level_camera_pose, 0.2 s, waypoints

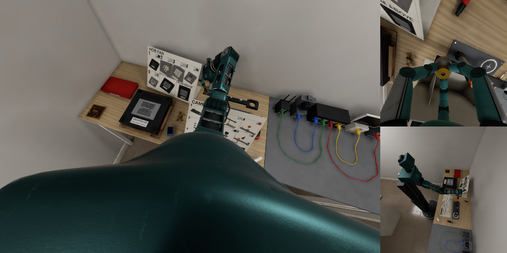R 112 618 542, 1 100 0, 90 0 -44, 30, tips 0 -24 153, 20 12 152, -21 12 152. Base. Camera 1691, 0 91 41, 100 0 0
R528655385501600500590500456030t500500500i500500500m500500500 B500500500

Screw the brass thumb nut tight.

R528654385500600500600500504031i500501500
